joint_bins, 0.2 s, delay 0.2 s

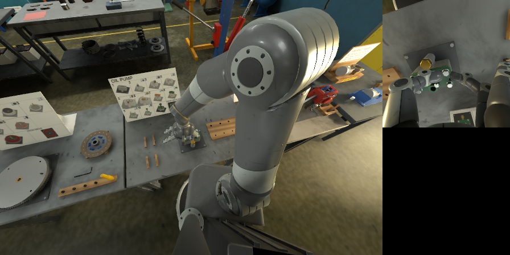R joints -27 17 17 135 -19 34 -52, 329 252 83, 0 0 -100, -10 99 0, 14, tips 0 -20 158, 30 120 161, 0 17 160, -30 123 159. Torso joints 759. Base. Head 8 60. Camera 6 166 791, 50 7 -87, 14 -99 0

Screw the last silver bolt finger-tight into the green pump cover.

130 128 130 128 126 128 88 8 128 132 128 128 128 128 128 124 128 128 128 128 129 128 128 128 128 128
